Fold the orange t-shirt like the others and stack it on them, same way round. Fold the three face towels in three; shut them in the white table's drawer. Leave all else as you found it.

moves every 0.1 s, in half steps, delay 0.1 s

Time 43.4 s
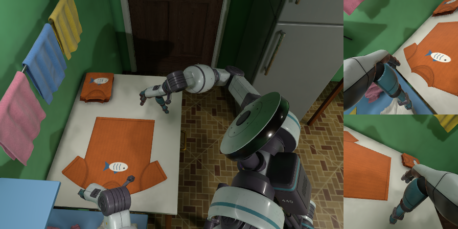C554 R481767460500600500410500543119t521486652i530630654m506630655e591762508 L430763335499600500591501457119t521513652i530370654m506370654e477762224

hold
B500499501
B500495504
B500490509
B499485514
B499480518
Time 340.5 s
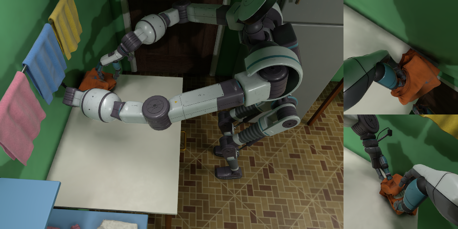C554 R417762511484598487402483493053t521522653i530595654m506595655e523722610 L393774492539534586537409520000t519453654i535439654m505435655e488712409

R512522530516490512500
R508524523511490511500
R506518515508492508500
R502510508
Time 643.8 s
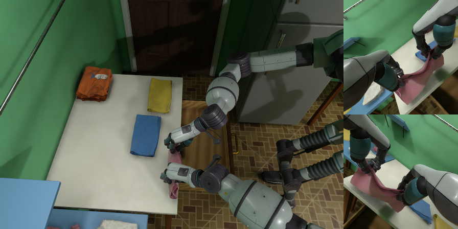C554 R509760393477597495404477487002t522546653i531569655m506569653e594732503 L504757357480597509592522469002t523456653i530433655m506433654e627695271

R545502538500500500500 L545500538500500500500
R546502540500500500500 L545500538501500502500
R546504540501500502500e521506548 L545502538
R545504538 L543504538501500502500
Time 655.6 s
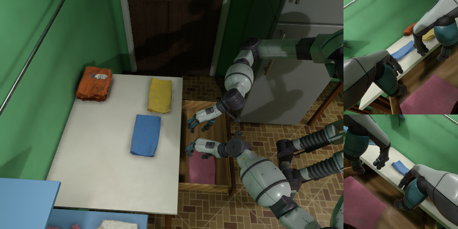C554 R536779434477597495404477486042t521527653i530589654m506589655e621741546 L532776398479597509592523469041t521473653i530411655m506411655e618711282

R434480538e492474510 L433480536501502502500e453498541
R431482537e491478506 L431482535e456498543
R430488533e488482501 L432490533e456500545
R429496529e487484497 L430496531e458502544
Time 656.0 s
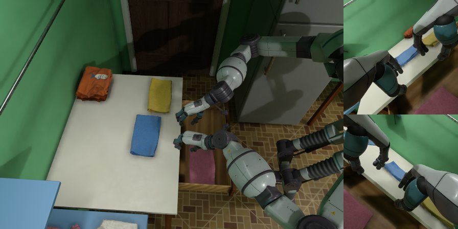C554 R522776442477597495404477486042t521527653i530589654m506589655e619736547 L517773406478597509592523468041t521473653i530411655m506411655e608710291

R427498528e483486492 L426500526e460504546
R428502523e484490488 L427504522e464504545
R431506521e483492484 L433506520e468504542
R442506515e485494483 L442506515e472502536
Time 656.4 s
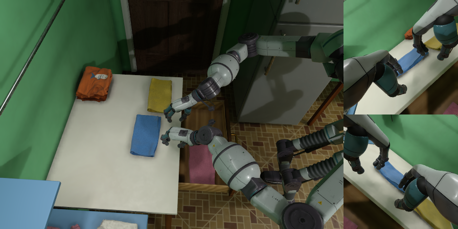C554 R509776446478597495404477486042t521527653i530589654m506589655e616734546 L504774410479597509592523468041t521473653i530411655m506411655e601711298

R456506512e488498487 L455508510
R473504507e494500491 L472506505
R488502503e497500497 L488502501
hold
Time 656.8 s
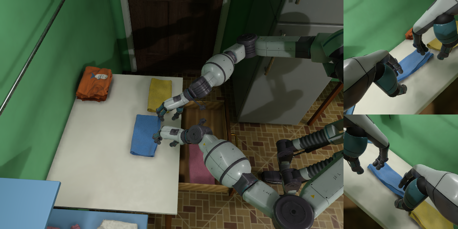C554 R500778448478597495404477486041t521527653i530589654m506589655e613733543 L495775412478597509592524468041t521473653i530411655m506411655e597711304

hold
hold
R494502500 L494504500
R485504498498502501500 L485506500
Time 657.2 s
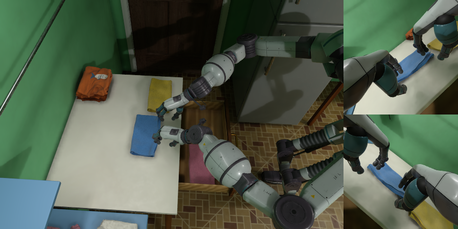C554 R500778448477597495404477486041t521527653i530589654m506589655e613733543 L495775412478597509592524468041t521473653i530411655m506411655e597711304

R476506496 L478508502500498500500
R472510495 L471510501
R468512498 L467516501
R467516501 L465518501
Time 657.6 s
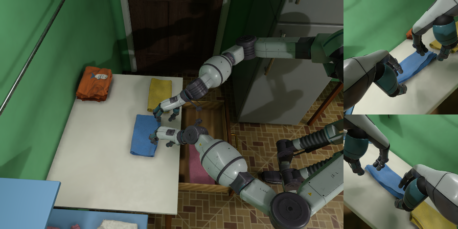C554 R495779447477597495404477487041t521527653i530589654m506589655e612733540 L490777412478597509592524469041t521473653i530411655m506411655e595712307

R468520502 L468522502
R470522504e490500484 L471522501
R474526505e492502486 L476526502
R480524501e494506487 L480524503
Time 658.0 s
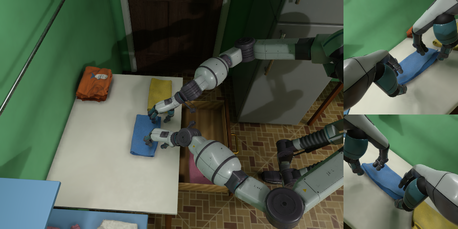C554 R489784448477597495404477487041t521527653i530589654m506589655e609734536 L484781413478597509592524469041t521473653i530411655m506411655e593714311

R487524499e499510490 L488524501
R494518500501500502500e500508494 L494518500
hold
R501504502 L500502500
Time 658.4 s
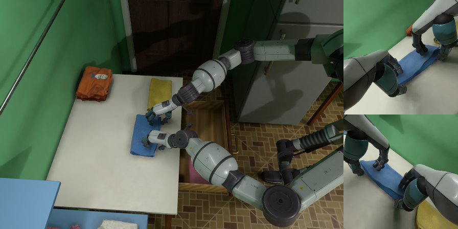C554 R486788448477597495404476487041t521527653i530589654m506589655e609735533 L481786413478597509592524469041t521473653i530411655m506411655e592716314

L501500502
hold
hold
L500502500
R499502498 L500502500
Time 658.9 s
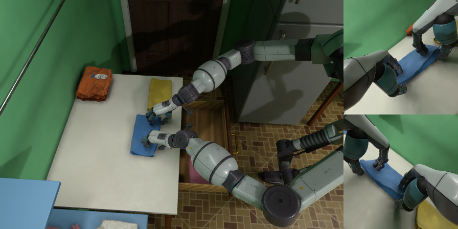C554 R486788448477597495404476487041t521527653i530589654m506589655e609735533 L481786413478597509592524469041t521473653i530411655m506411655e592716314

R499504498 L498504501
R498504501 L498504501
R498504501
L500504500
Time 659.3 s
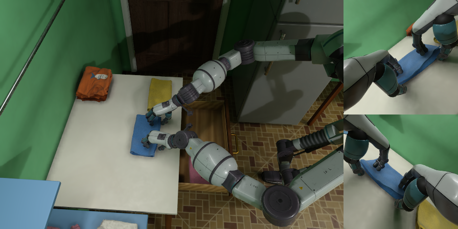C554 R486789448477597495404476487041t521527653i530589654m506589655e609736533 L481786413478597509592524469041t521473653i530411655m506411655e592717314

R499504498
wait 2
R496506501t501503500i500499500m500498500 L496504501t500499501i500503500m500502500
R494506500t501506500i500496500m500495500 L492506502t500496500i500506500m500505500
R492506500m500495500 L492506502499500498500i500506500m500505500
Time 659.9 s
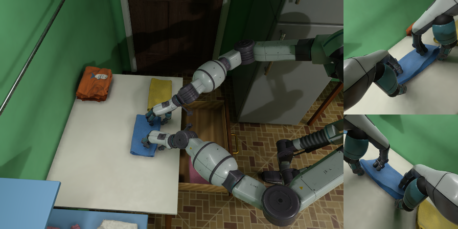C554 R486789448477597495404476487039t521528653i530588654m506588655e608736533 L481786413478597509592524469039t521472653i530413655m506412655e592717315

R491506498t500505500i500496500m500495500 L492508500t500495500i500506500m500505500
R492504500t500504500i500496500m500495500 L492506500t500496500i500506500m500505500
R494504500i500496500m500495500 L492506500t500496500i500506500m500505500
R494506500t500503500i500496500m500495500 L492506502501500502500t500496500i500507500m500505500
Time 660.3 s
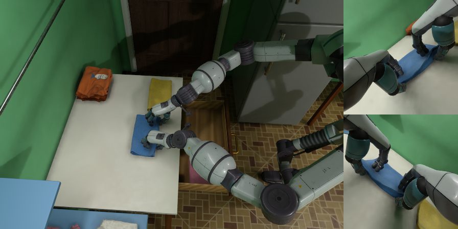C554 R484790448477597495404476487027t522535653i530583654m506581655e608736532 L480787414479597509592523469027t521466653i530420655m506419655e591717316

R492506500t499504500i500496500m500494500 L492508502t500496500i500507500m500506500
R492506500i500496500m500494500 L492508500499500502500t500496500i500507499m500506500
R492506500501500502500t499504500i500496500m500494499 L494508500t500496500i500508499m500506500
R494506500t500504500i500496500m500494499 L494508502t500496500i500507499m500506499
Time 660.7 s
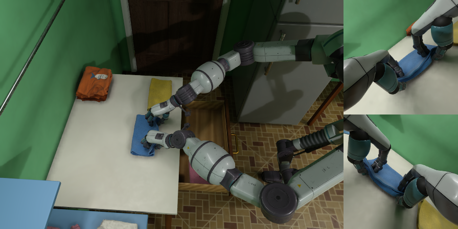C554 R483790448476597495404476487017t521539653i530578654m506575655e607736531 L478787414478597509592524469015t522462653i530427655m506425655e591717317

R494508500t500504500i500496500m500494499 L494510502t500496500i500506500m500506500
R492508500t500505500i500496500m500495500 L492510500501500502500t499495500i500507500m500506500
R492508502t500505500i500496500m500495500 L494510500t499494500i500507500m500506500
Rt500506500i500495500m500494500 Lt499498499i500507498m500506499
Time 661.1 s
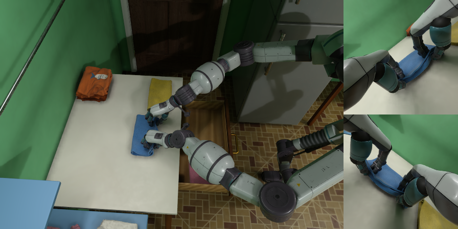C554 R482790447476597495404475487010t521542654i530573655m506571655e607736530 L477787414477597509592525469008t522460654i530433656m506431655e590718318

Rt500501499i500495500m500494499 L496512499t499495499i500505499m500503499
R496510501500500500500i500494500m500499499 Lt500484495i500510496m501506497
Ri500493500 Lt502473492i499515494m501508496
Ri500492499 Lt503467488i498521491m501511495
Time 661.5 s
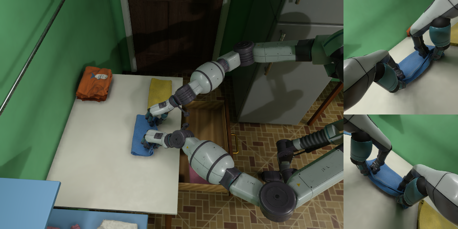C554 R482790447475597495404475487009t521540654i530570655m506568655e607736530 L477787414477597509592525469006t522461654i530436655m506433655e590718318

Rt500508498i500494498m500497499
Rt501518495i500489495m500493498
Rt503528491i499483492m501490496
Rt503530489i499481491m501489495 Lt501468488
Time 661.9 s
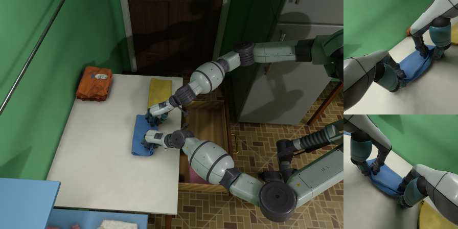C554 R481790447475597495404475487006t521541653i530567655m506568655e607736530 L477787414476597509592525469003t524459654i534438655m506435655e590718318

hold
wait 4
R499506502 L500508500
R499504502 L498506501499500498500
R499498502 L498500499
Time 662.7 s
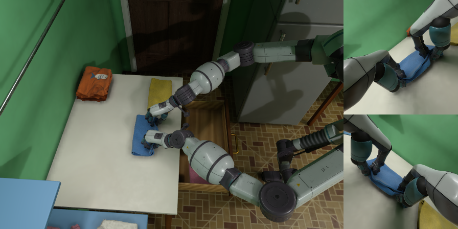C554 R481790447475597495404475487004t522544653i529568655m506568655e607736530 L477787414476597509592525469003t524459654i534438655m506435655e590718318

R498494501501500498500 L498494499
R498488501 L500490500499500498500
R500484500 L500486500
R500482500499500498500 L500484500499500498500
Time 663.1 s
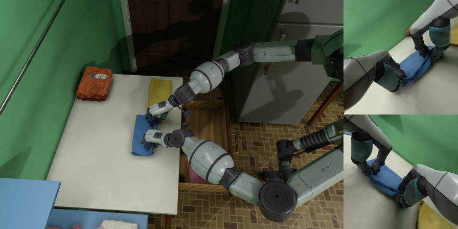C554 R481788447476597495404476486003t522544653i529568655m506567655e606735530 L477785414478597509592524469002t524459654i534438655m506435654e590716318

R500484500 L498484501
R498484501 L498484501e494484502
R499486498 L498484501499500498500
R499484498501500498500 L500482500
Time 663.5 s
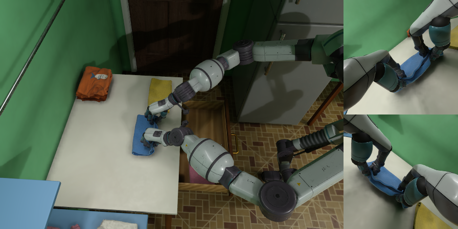C554 R481785447477597495404477486003t522544653i529568655m506567655e606733530 L476782414478597509592523469002t524459654i534438655m506435654e589714318

R499484498e494484502 L501484502
R498484501499500498500e494484502 L500484500499500498500
R500486500e497488503 L498486501
R500490500 L498488501
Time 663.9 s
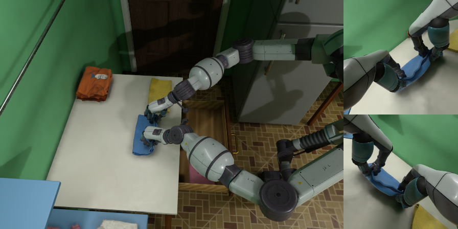C554 R481781447478598495403478486003t522544653i529568655m506567655e604730530 L476778414480598508593522469002t524459654i534438655m506435654e589711318

R500492500 L501494502
L500496500
hold
hold
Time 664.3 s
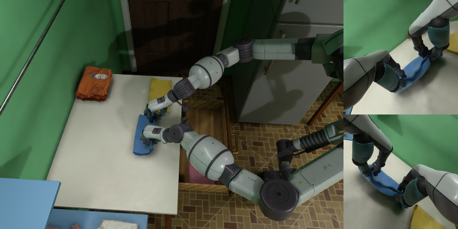C554 R481780447479598495403478486003t522544653i529568655m506567655e604730530 L476777415480598508593522469002t524459654i534438655m506435654e589711318

hold
R500490500 L500490500502500499500
R502478499 L502478499
R506464498 L504464499
R510458497499500498500 L510458499
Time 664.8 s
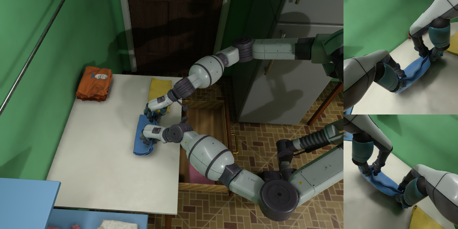C554 R481777447478598495403478486003t522544653i529568655m506567655e604728531 L476774414480598509593522469002t524459654i534438655m506435654e589709317

R516454498 L516454498
R524454496500500500500 L523454494e508474475
R533460491 L533460491e513476470
R541466489 L541466491501502502500e517484464
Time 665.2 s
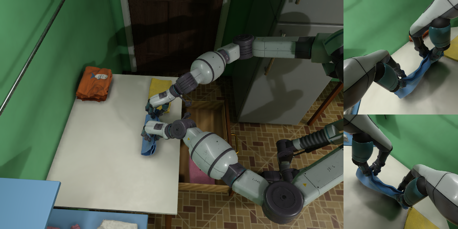C554 R485767446479598495403478487003t522544653i529568655m506567655e605726534 L480765414480598509593522469002t524459654i534438655m506435654e591705312

R546472488501500502500e511492524 L546472488e521490463
R550482485e512496522 L550480487e523492463
R549484483e510498516 L549484483500500500500e525492462
R549490481500500500500e509504512 L548490479e527496462
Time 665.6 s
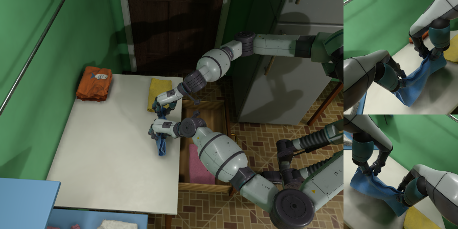C554 R495762444477597495404477487003t522544653i529568655m506567655e607725539 L490759411479597510592523469002t524459654i534438655m506435654e596703304

R550494476e508506508 L548494477500500500500e527496462
R549496473e505506503 L547494475e529496461
R546496469502500499500e502506499 L546494471500500500500e531496461
R546496469e501506498 L546494469e533496460
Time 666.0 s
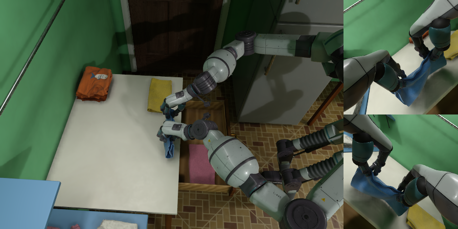C554 R504760439477597495404476487003t522544653i529568655m506567655e608726540 L499758407478597509592524469002t524459654i534438655m506435654e600703297

R545496467e501508496 L545496467500500500500e535494460
R543496468501500502500e498508494 L545496467
R545500467e498508494 L546500469
R545500467 L546500469500502500500
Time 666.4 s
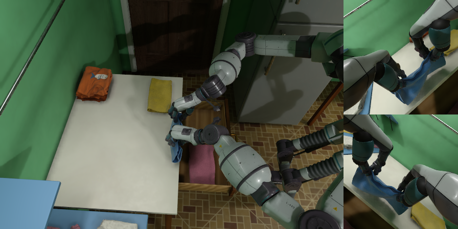C554 R514759432476597496404475487003t521544653i529568655m506567655e609728539 L510757399477597510592525470002t524459654i534438655m506435654e609702287

R545502467 L543502468
R545508465 L545508467500500500500
R543512466501498502500 L543510468501500502500
R541516468 L543514468
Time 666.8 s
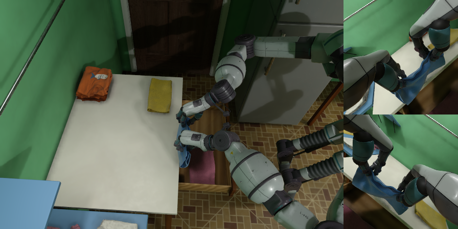C554 R523760426475597495404475487003t521544653i529567655m506567655e608730537 L518757394477597510592525469002t524459654i534438655m506435654e616702281

R542522472e501516489 L542520470e538498471
R539526475501500502500e501516489 L539526475501500502500e533500475
R532534481e506520492 L533534483
R524540489501500502500e511524495 L524538489
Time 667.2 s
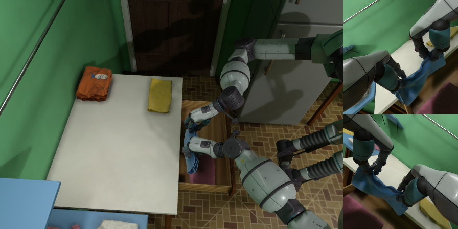C554 R532765419474596495405473486003t521544653i529567655m506567655e609736535 L528762387475596510591527469002t524459654i534438655m506435654e625703274

R515534496e510520497 L515534496499500502500
R510528497e508516500 L510528497
R504514499501500502500e504506499 L506516498
Re502500499
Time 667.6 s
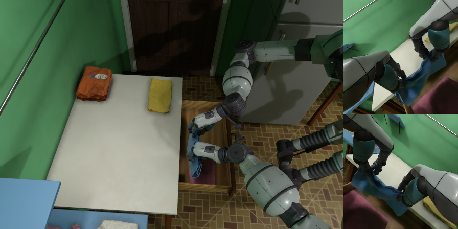C554 R535771418473596496405472486003t521544653i529567655m506567655e611739534 L531769386473596509591528469002t524459654i534438655m506435654e627705273

hold
hold
hold
R498506499 L498506501
